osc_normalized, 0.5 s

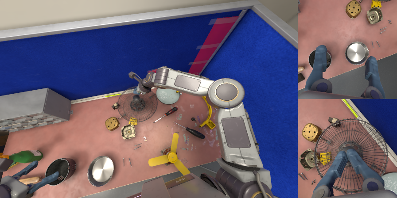R 518 -28 215, 27 50 -83, 88 -48 0, 0. L 240 342 343, 36 -22 -91, -62 -78 -5, 72. Base. Head -17 66. Camera 217 -17 750, 39 -12 -91, -29 -96 0

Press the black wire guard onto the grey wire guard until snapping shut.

[-0.052, 0.006, -0.350, 0.007, -0.016, 0.001, 1.00, 0.000, 0.000, 0.000, 0.000, 0.000, 0.000, -1.00, 0.000, 0.000, 0.000, 0.000, 0.000]
